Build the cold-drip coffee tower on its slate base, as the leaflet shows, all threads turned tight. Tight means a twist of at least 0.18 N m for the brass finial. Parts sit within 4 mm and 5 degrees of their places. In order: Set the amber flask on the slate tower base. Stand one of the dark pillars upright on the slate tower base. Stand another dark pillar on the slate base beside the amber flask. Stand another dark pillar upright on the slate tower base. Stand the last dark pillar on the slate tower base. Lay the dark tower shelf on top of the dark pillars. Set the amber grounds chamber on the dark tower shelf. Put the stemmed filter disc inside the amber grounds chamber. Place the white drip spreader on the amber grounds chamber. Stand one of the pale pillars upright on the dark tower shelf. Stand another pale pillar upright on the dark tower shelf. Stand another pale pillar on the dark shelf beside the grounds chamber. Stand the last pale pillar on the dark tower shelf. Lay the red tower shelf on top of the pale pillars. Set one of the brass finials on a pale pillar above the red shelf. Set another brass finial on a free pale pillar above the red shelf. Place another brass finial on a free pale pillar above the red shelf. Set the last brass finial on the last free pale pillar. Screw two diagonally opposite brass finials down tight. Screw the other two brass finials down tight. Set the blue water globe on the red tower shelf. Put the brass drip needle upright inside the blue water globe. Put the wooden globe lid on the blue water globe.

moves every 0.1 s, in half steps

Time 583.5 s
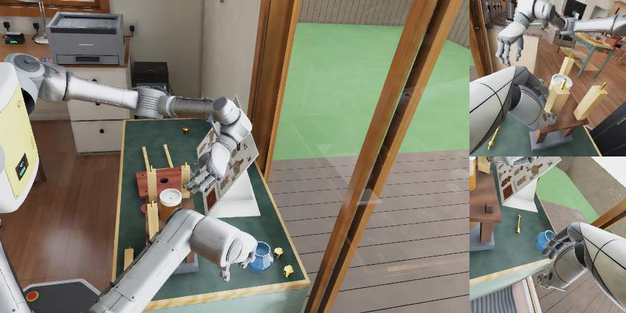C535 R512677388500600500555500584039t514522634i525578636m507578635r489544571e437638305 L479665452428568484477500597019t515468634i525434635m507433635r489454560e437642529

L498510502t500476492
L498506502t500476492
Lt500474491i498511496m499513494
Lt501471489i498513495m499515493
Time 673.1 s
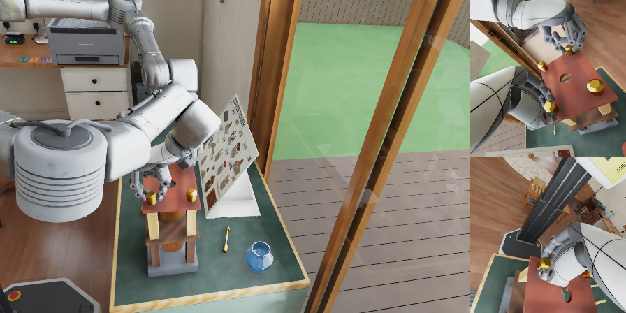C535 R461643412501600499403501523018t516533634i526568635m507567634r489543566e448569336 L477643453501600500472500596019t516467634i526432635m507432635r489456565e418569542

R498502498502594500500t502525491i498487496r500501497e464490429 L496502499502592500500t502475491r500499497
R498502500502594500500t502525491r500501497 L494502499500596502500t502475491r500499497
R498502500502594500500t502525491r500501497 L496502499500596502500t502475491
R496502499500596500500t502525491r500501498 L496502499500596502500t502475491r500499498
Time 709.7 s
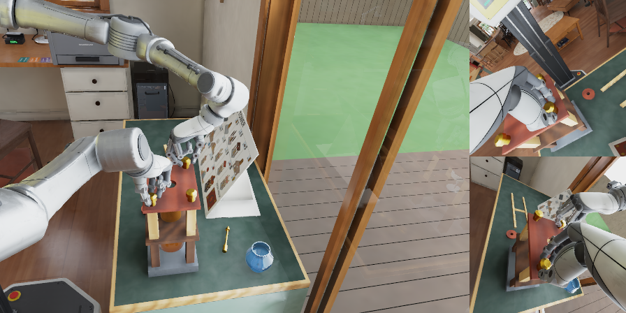C535 R461644411500600500533500594018t515531634i526565636m506565635r489546560e426573306 L477644452500600500598500519018t516468634i526434635m506433635r489453560e431576497

Rt501521494i497488496m500491497 Lt500481494i498510497m500510496
R498500502t500508498i500495499m500497499 Lt500493498i499504499m500504499
R497500503t500499500i501500500m500500499 L496500501t500501500i500499500m500499500e505490485
R497498503500498500500m500501500 L496500501500498500500e505486487
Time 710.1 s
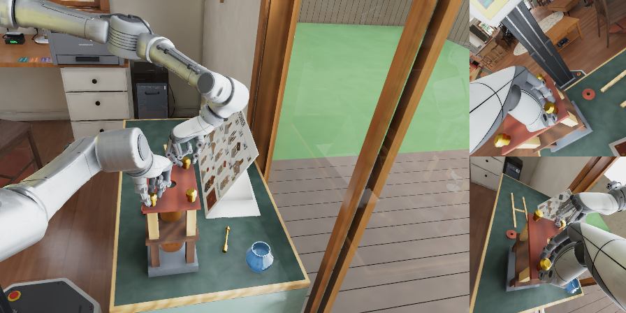C535 R461644412500600500533500595021t515529634i527566636m506566635r489546560e426573306 L477644452500600500598500519021t515470634i526433635m506432635r489453560e431575497

R497496503500494500500i500501500 L498496502500494500500i500499500m500499500e502488492
R498496502500480500500t500500499m500501500 L496496501500480500500t500500499i500499500m500499500e500496508
R498496502500464500500t500498500i500502500m500503500 L496496501500464500500t500502500i500497500m500497500
R498498502498442500500t499495500i499507499m500507500r500499503 L495496503500442500500t499504500i500493500m500495500r500501503
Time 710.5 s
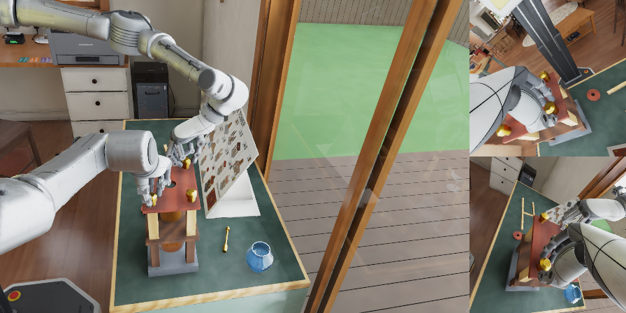C535 R461644411500600500514500599024t515528634i527569636m506569635r489546560e428569308 L477643451500600501593500537025t515471634i526430636m506430635r489453560e431574500

R498498502498424500500t499496500i499509499r500498506e543456540 L495496503498424500500i499494500r500502506
R499496504498412500500t500499500i498507499m501504500r500497507 L497498505498410500500t500501500r500503507
R497496505500396502500t500502500i499501500r500498507 L497498505498396500500i500499500m501499500r500502507
R495494505500386502500 L497496503498386500500i500501500r500501505
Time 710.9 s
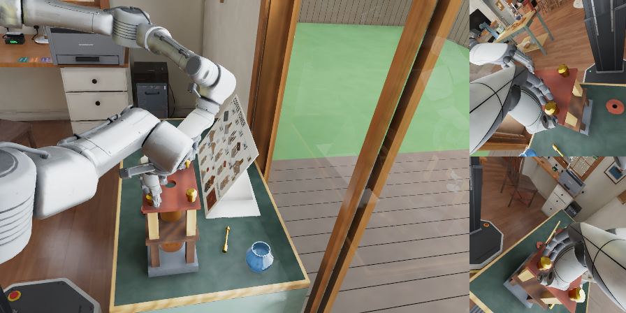C535 R461644411501600500449501586032t515526634i526576635m507574635r489543569e436564317 L477644452500600502549499587032t515473634i526425636m507426635r489457569e426576521

R493494505500384502500r500500503 L495498503498386500500e455488607
R495496503500390502500 L495498503498390498500
R496498501498400502500 L496496501498400498500r500500501
R496500501496408501500r500500501 L494498499497410497500e471502549
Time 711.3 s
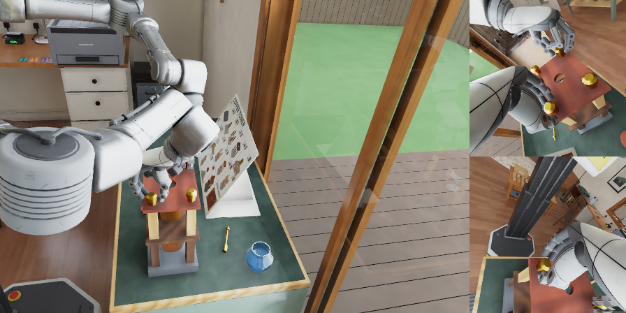C535 R461643412500600501404500528031t515527634i526574635m507574635r489543571e446569333 L477643452499600502475498597031t515473634i526426636m507426635r489457571e419570539

R500498502496416499500e535504577 L495498497497418497500e466558536
R500498500496426499500 L494500499497428497500
R498498500498444500500 L498498502498442498500
R498498500498470500500 L498498500498468498500
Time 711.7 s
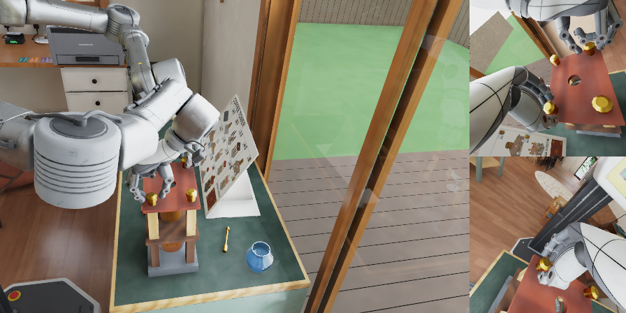C535 R461643412500600501402500481031t515527634i526574635m507574635r489543571e451569344 L477643452499600500434500575031t515473634i526426636m507426635r489457571e413581545

hold
R498500498498498500500 L498498498
hold
hold
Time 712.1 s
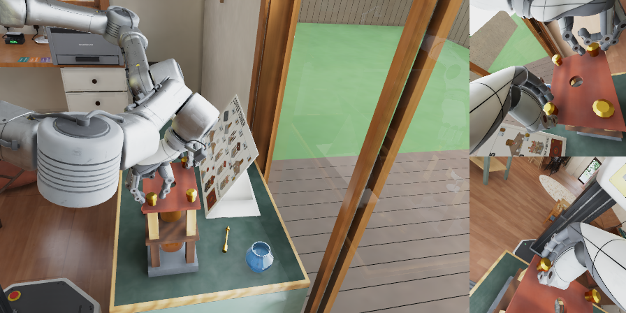C535 R461643412500600500402500479031t515527634i526574635m507574635r489543571e451569346 L477643452500600500433500574031t515473634i526426636m507426635r489457571e412583545

Rt500502500i500498500m500498500 Lt500498500i500503500m500503500
R495498503498500498500t501505500i500495500m500495500 L498498502502500498500t501496500i500506500m500505500
Lm500505500
Rt501504500i500495500m500495500 Lt501497501i500506500m500505500
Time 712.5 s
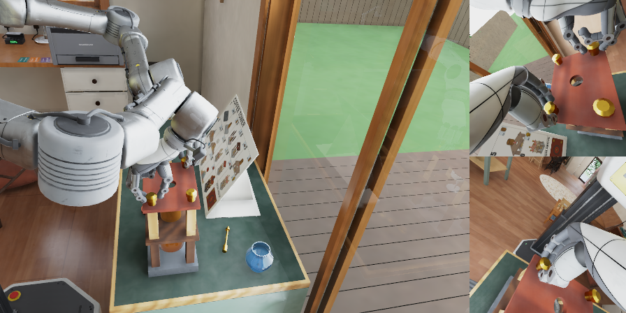C535 R461643412501600499402500479023t515531634i526570635m507570635r489543571e452569346 L477643452500600501433500574023t515470634i526431636m507431636r489457571e413583545

R498498500500502500500t500499500i500495500m500495500 Lt500501500i500506500m500505500
Ri500499500m500495500 L498498502500502500500t500497499i500503499m500502499
R498500500500502500500t500505499i500498499m500499499 Lt501486496i499505498m499505497r500499498
R498500500500506500500t502517496i499494498m500496498r500501498 L496500501500506500500t503475492i498508496m499508495r500500497
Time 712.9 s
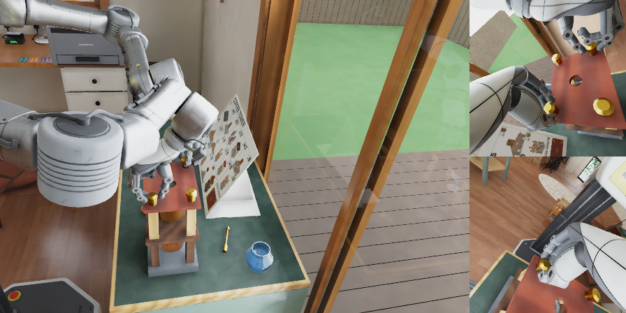C535 R461643412500600499402500481021t515530634i526568635m507567635r489543571e452569346 L477643452500600501434500575020t515469634i526434635m507433635r489456570e413582545

R498502500500524500500t502521494i499491497m500494497r500500497 L496502499500524500500t503474491i498511496m499511495r500500497
R498502500500544500500t502518495m499492497r500500497 L498504500500546500500t502476492i498513496r500500497
R498502498502566500500t502519494i498489497m499491496r500500497e483498455 L498504500500566502500t502477493m500512496r500500497e525450481
R498502498502582500500t502523492i497487496m499490495r500500497 L500504502500580502500t502477493r500500497
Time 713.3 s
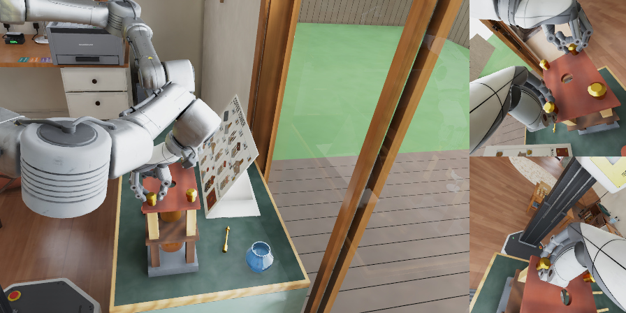C535 R461644412500600499401500516018t516533634i526568635m506566635r489544567e449569340 L477644452500600501465500594019t516468634i526434635m506433635r489456566e415575543

R498502498502590500500t502525491m500489495r500500497 L500504500500588500500t502476492r500499497
R498502498502594500500t502525492i498486496m500490496r500501497 L498504500500594500500t502476492r500499497
R498502500502594500500t502525491r500501497e460486428 L496502499502594502500t502476492r500499497
R498502500500594498500t502525491r500501497 L496502499502594502500t502476492r500499497
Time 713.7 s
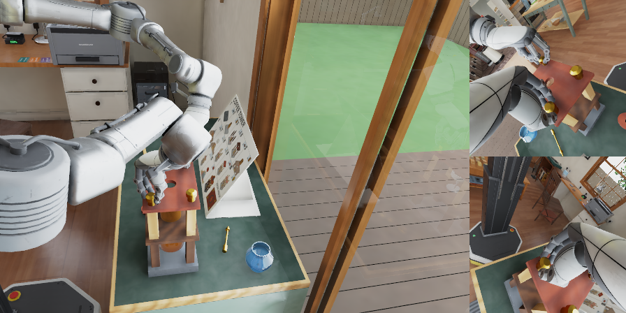C535 R461644412500600499432501574018t516533634i527568636m507566635r489545563e442567325 L477644452501600500529499596019t516468634i526434635m507433635r489455562e422575533

R498502500500596498500t502525491r500501497 L496502499502596502500t502476492
R497502497502596498500t502525491 L496502499502596502500t502476492r500499499
R497502497502592498500t502525491r500501498 L496502499502594502500t502476492r500499499e532494380
R494502501502590498500t502524491r500501499e455528452 L496502499502590500500t502476492
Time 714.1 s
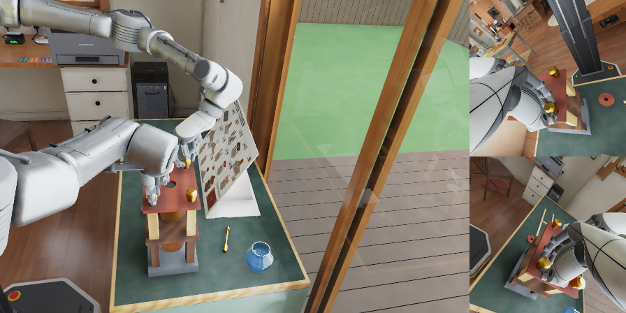C535 R461644411500600498493502600017t516533634i527568636m507566635r489546560e433563313 L477644452500600499583500556019t516468634i526434635m507433635r489454560e429576512

R491502502502578498500t502524491i496486495 L496502501502578500500t502476492
R493502503504564499500t502524491 L496502501502564500500t501476492
R495502505502544498500t502524492i497486495 L496502501502544500500t501476492
R497500505500526498500t502524492 L495502503502528500500t501476492
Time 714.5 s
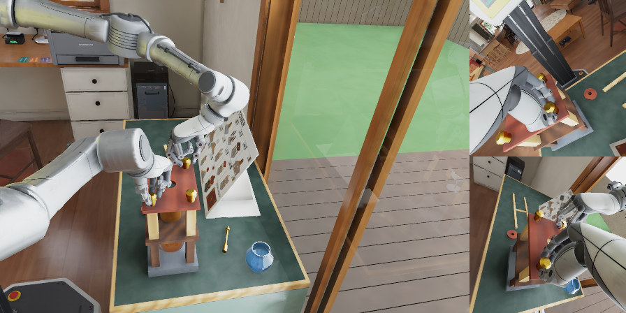C535 R461644411500600500533500594018t516533634i526568635m507566635r489546560e426572307 L477644452500600499598500520019t516468634i526434635m507433635r489454560e431575498

R497500503500512498500t502525491 Lt501476492
Rt502525491 L496502501502504498500t501476492
Rt502525491 L496502501t501476492
R495500503500500500500t502525491 Lt501476492
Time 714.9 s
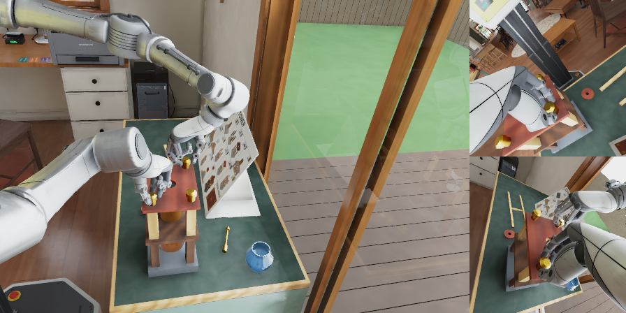C535 R461644412500600500536500593017t516533634i526568635m507566635r489546560e425574306 L477644452500600500599500516019t516468634i526434635m507433635r489454560e431575496

Rt502525491 L496498501500500500500t501476492
Rt502525491 Lt501476492
Rt502525491 Lt501476492
Rt502525491 Lt501476492
Rt502525491 Lt501476492
Rt502525491 Lt501476492
Rt502525491 Lt501476492
Rt502525491 Lt501476492
Rt502525491m500491496 Lt501476492
Rt501514496i498492498m500495498 Lt500487496i498507497m500506497
Rt500501500i500499500m500499500 L496500501t500499500i500501500m500501500
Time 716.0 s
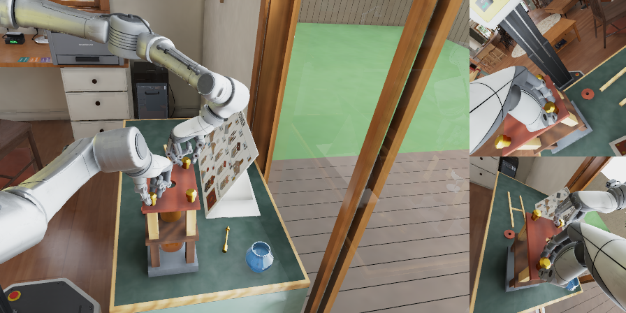C535 R461644412500600500536500593018t516532634i526568636m507566635r489546560e425574306 L477644452500600500599500516019t515469634i526434635m507433635r489454560e431575496

R496498501500498500500t500499500i500501500m500501500 L495500503500498500500t500501500i500499500m500499500
R496498501500496500500 L495500503500496500500
R497498503500488500500t500500499i500501500m500501500 L497498503500488500500t500500499i500499500m500499500
R497496503500474500500i500501500m500501500 L498498502500474500500t500501500i500499500m500499500
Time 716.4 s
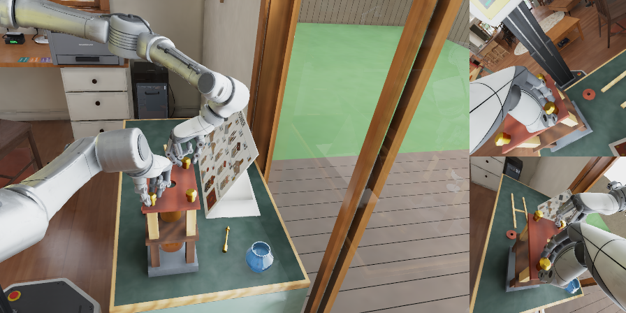C535 R461644412500600500530500595022t515530634i527570636m507568635r489546560e426573307 L477644452500600500597500522023t515471634i526432636m507431636r489454560e431575497

R498496502498454500500t499496500i500505500m500505500 L496498501500454500500t499504500i500495500m500496500
R500498502498432500500m500507500r500498505 L495496503500432498500i499492499m500494499r500502505
R500498502498416500500i499503500r500497507 L497496505500416498500i499494500m500496500e483506588
R497496505498402500500t500499500m500502500r500497507e548500555 L497498505498400500500t500500501i500498500r500501506
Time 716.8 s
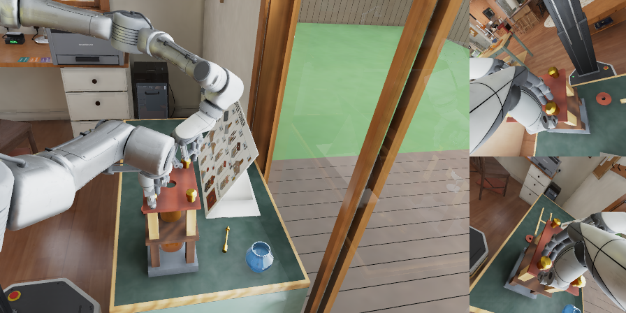C535 R461644411501600499480501598031t515526634i526574636m507574635r489544566e433563312 L477643452500600502574499567033t515474634i525425635m507426635r489456565e429576511

R495494505500388502500t500501500r500499506 L497498503498388500500t500499500r500501506
R493496505499380504500 L495498503498382500500r500501505e457502618
R495494503500382502500r500501503 L495498503497384497500t500499500r500501504
R495496503498390502500e555518598 L495498503497390497500
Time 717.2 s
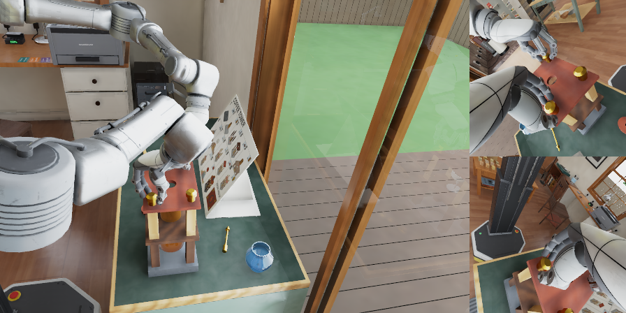C535 R461644412501600501414500552030t515527634i526574636m507574635r489543571e443568326 L477644452500600502501498600031t515473634i526425635m507426635r489457571e421575534

R496496501498400502500 L494496501497402497500
R498498500496408501500 L492496498497410497500e464538543
R498500500496420499500 L493498496497420497500e462588525
R498498502496432499500 L496500499497432497500e470588508
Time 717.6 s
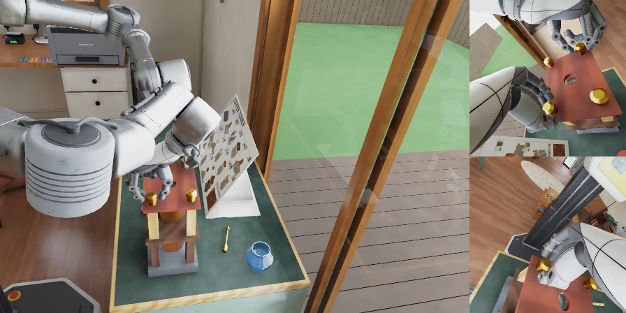C535 R461643412500600501400500492030t515527634i526574636m507574635r489544571e450570341 L477643452499600501443499582031t515473634i526425635m507426635r489457571e413581544

R498498500496458499500 L500498500498458498500
hold
R498500498498496500500
L497498497
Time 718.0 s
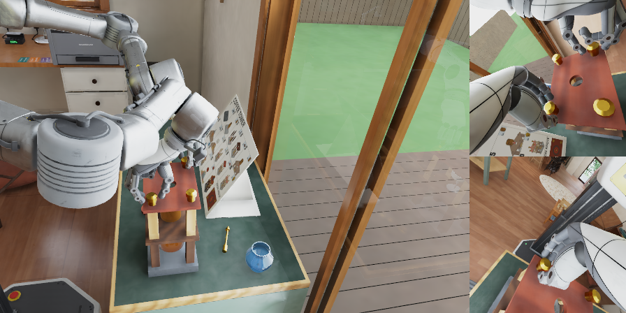C535 R461643412500600500402500479030t515527634i526574636m507574635r489544571e451570345 L477643452500600500433500574031t515473634i526425635m507426635r489457571e411587544

R498498500
Ri500498500 Lt500499500i500501500m500501500
Rt501504500i500495499m500496500 Lt501495500i500505500m500505500
R498498502i500494499 Lm500505500
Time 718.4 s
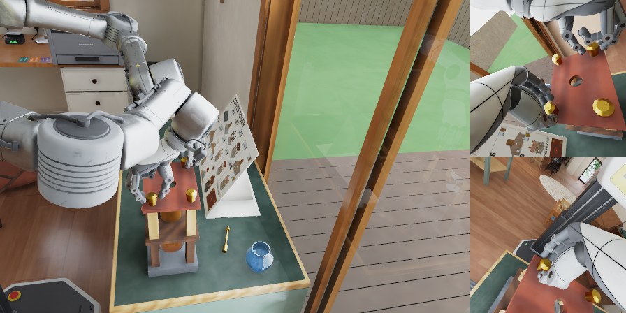C535 R461643412500600499402500479026t515529634i526571635m507572635r489544571e451570346 L477643452500600500433500574026t515470634i526428636m507429636r489457571e411587544

R498498502502502498500t501504500i500495500m500496500 Lt501495500i500505500m500505500
Rt500501500i500499500m500496500 Lt500501500i500505500m500506500
Rt500499500i500502500m500496500 Li500505500m500501500
Rm500495500 Li500506500
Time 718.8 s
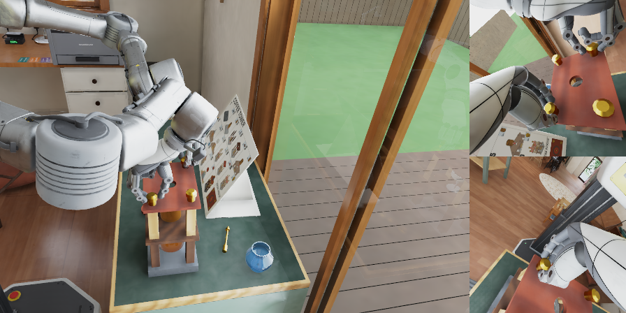C535 R461643412501600501402501480023t515529634i526570635m507568635r489544571e451570345 L477643452500600500433500574023t515472635i526434636m507432636r489457571e411587544

R498500502498502500500t501508498i499496499m500498499r500500499 L498500502500502500500t500496499i499502499m500503499
R498500502498504500500t502517495i499491498m500495497r500500497 L498500502500506500500t501486497i499505498m500508497r500500498
R498502500500520500500t501514497i499493499m500497498 L498502502500520500500t502479494i498508497m499510496r500500497
R498504500500540500500t501513497i499493499m500495498r500500497 L498504502500538500500t502480494r500500497
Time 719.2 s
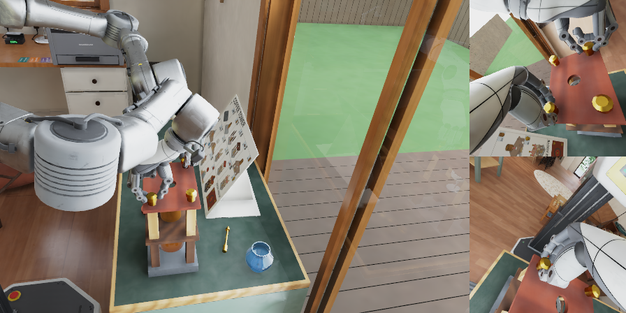C535 R461644412501600500401501489020t516532634i526569635m507568635r489544569e451570344 L477644452500600500441500581019t515469634i526434635m506433635r489457569e412585544

R498502498500564500500t501515496i499492498m499493498r500500497e486500462 L498504502500562500500t502480494i498510497m499510496r500500497
R497504497502582500500t501518495i498490497m499492497r500500497 L498504502502580500500t502478493i498511496m500511495r500500497e531458472
R498504498502594500500t502520493i498489496m499491496r500500497 L500502502502588500500t502476492i498513495m500513495r500500497
R498502498502596500500t502523492i498489496m500491496r500501497 L498502500500592502500t502475492r500499497
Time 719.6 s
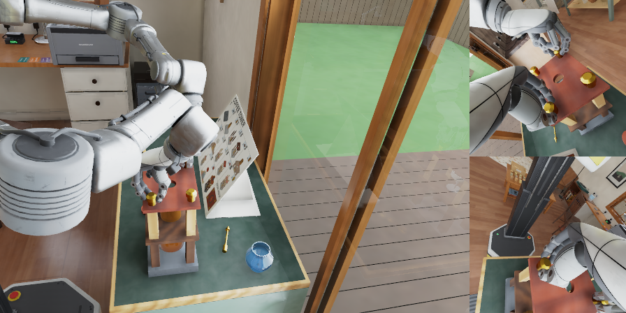C535 R461644412501600499411501546018t516532634i526568635m506566634r489544565e446569333 L477644452501600501493499600018t515468634i526435635m506433635r489457565e417577540

R498502500502596500500t502524492i498488496r500501497e460488428 L498502498500594502500t502475492r500499497
R498502500502596500500t502523492r500501497 L496502499500594502500t502475492r500499497
R496502499502596500500t502523492 L496502499500592502500t502475491r500499497
R496502499502596498500t502523492r500501498 L498502500500592502500t502475491
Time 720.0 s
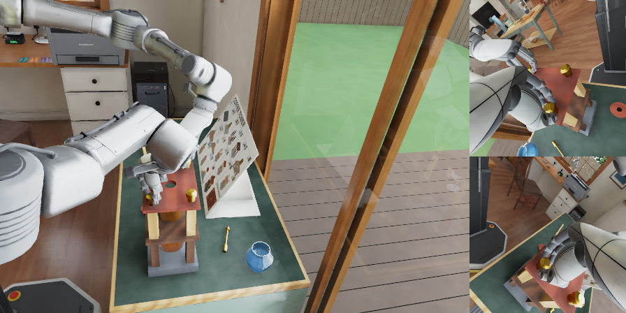C535 R461644412500600499461501592018t516533634i526568635m506566634r489545561e438566319 L477644452501600499556500583018t515468634i526435635m506434635r489455561e424579525

R496502499502596498500t502523492 L498502500502592500500t502475491r500499499
R494502501502590498500t502523492r500501499e455528454 L496502499502590500500t501475492r500498499e529486385
R493502503502580500500t502523492 L496502499502580500500t501475492
R495502503502566498500t502523492 L496500499502564500500t501475492
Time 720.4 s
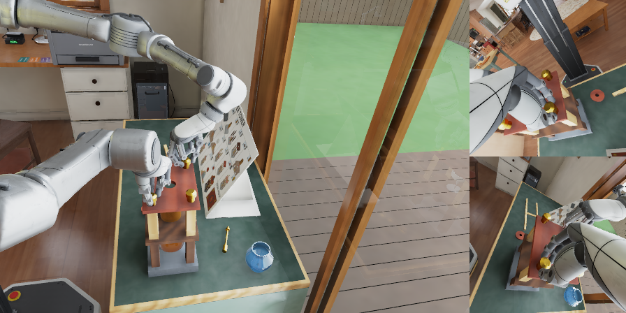C535 R461644411499600499520501598018t516533634i526568635m507566634r489546560e429569309 L477644452500600499593500537018t515468634i526435635m506434635r489453560e430577505

R495502503502546498500t501523492 L496500501502544500500t501475492
R495500505502528498500t501523492 L496502501502528500500t501475492
R497500505502514498500t501523492 L496502501502514500500t501475492
Rt501523492 Lt501475492
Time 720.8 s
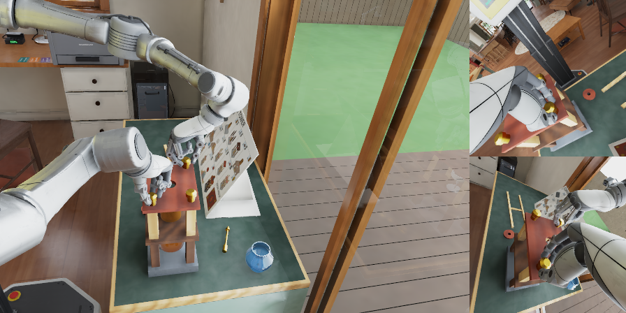C535 R461644412500600500538500593018t516532634i526568635m507566634r489546560e425575306 L477644452500600500598500521018t515469634i526435635m506434635r489453560e431576498

Rt501524492 Lt501475492
Rt501524492 Lt501475492
Rt501521493i498489497m500493497 Lt501477492i498511496m500511495
Rt500510498i499495499m500497499 Lt500490497i499505498m500505498
R496500501t500499500i500501500m499500500 L497502497t500501500i499500500m499500500
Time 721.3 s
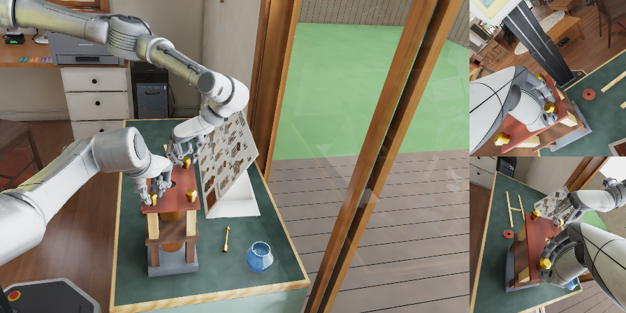C535 R461644412500600500538500593019t516532634i526568635m507566634r489546560e425575306 L477644452500600500598500520019t515469634i527435635m506433635r489453560e431576497

R496500501498498500500m500501500 L497502497502498500500i500499500m500499500
R496498501498496500500i500501500 L496500499502496500500
R498498502500486500500t500500499i500501500m501501500 L496498501500486498500t500501500i500499500m500499500
R498496502500470500500t500499500i500502500m500502500 L495494503500470498500i500499500m500498500
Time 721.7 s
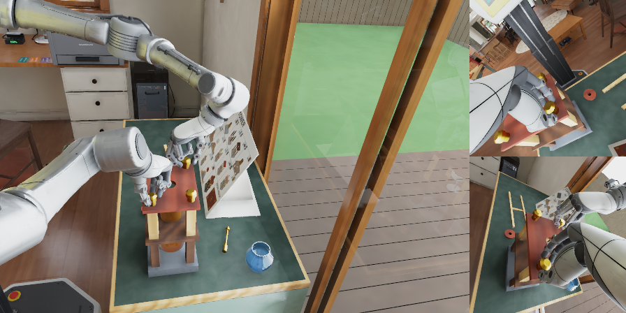C535 R461644411500600500534500594022t515530634i526570635m507568635r489546560e425574306 L477644451500600501597500525023t515471634i527432635m506432635r489453560e431576498

R495498503500446500500t500497500i500504500m500504500e530452521 L497494505500446500500t499505500i499494500m500494500r500501502e492502549
R497498503498424500500 L497496505498426500500t499504500i499493500r500502505
R500498502498410500500i500501500e549464549 L497498505498412500500t500502500i499495500r500501506
R497494503500402502500r500499501 L497498503498406500500t500499500i500499500r500501506
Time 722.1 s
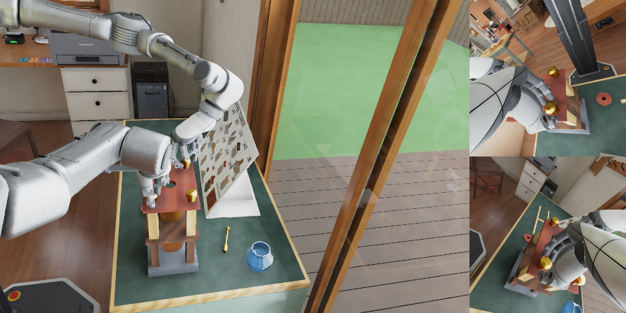C535 R461644411502600499485501599029t515528634i526574635m507572635r489546560e432565312 L477644452500600501574499567033t514475634i526425635m506426635r489455565e428578513

R495494505500398502500m500501500r500498505 L497498503498402500500r500501505e466504603
R495496505500396502500i500501500m500502500r500497507 L496498501498402498500r500502504
R495496503498396502500r500498507 L496498501498402498500t500499500m501500500r500501503
R496496501498396502500r500500505e554516593 L496498501498400498500
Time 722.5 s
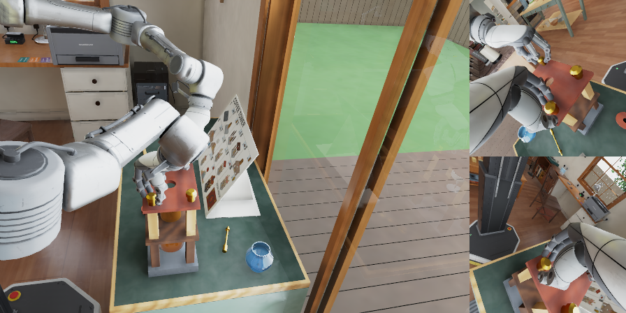C535 R461644412501600501423501563030t515527634i526574635m507574635r489543567e442568325 L477644452500600502514498599031t515473634i526426635m506426635r489457570e421577534

R496498501498406502500r500500504 L495498503497410497500
R498498502496424501500 L494496501497428497500
R498498502496450499500 L494498499496452499500
R498498500498476500500
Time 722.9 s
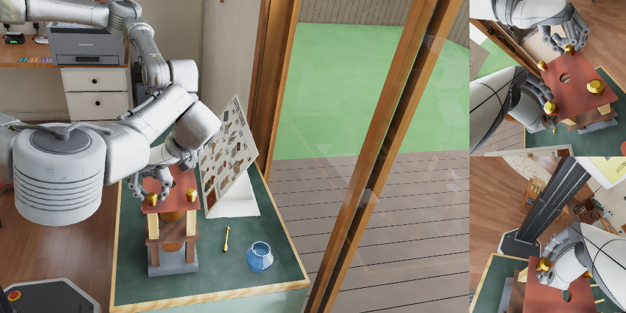C535 R461643412500600501401500514030t515527634i526574635m507574635r489543571e448570338 L477643452499600501462499592031t515473634i526426635m507426635r489456571e416575543

L497500497498494498500
hold
hold
hold
